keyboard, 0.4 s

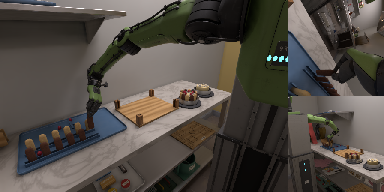R -277 357 630, -45 82 -34, 60 0 -80, 0, tips 15 38 124, 16 58 125, 7 45 63, -10 42 56. Base. Camera 1323, -1 39 92, 100 3 0

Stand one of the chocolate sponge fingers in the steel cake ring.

> r35
